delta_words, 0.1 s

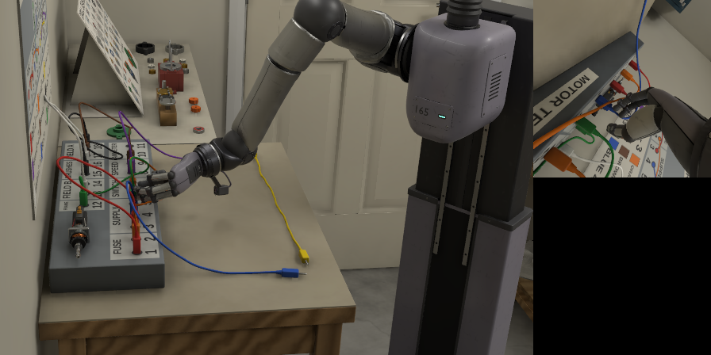R -195 722 1468, -97 24 8, -8 0 -100, 21, tips 13 23 105, 22 57 106, 5 56 105, -9 34 56. Base. Camera 1700, 2 42 91, 100 -5 0

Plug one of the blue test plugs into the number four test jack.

R up 2 tipaway 0 close 1t500500500i499499500m500500501r500500500 B500500500
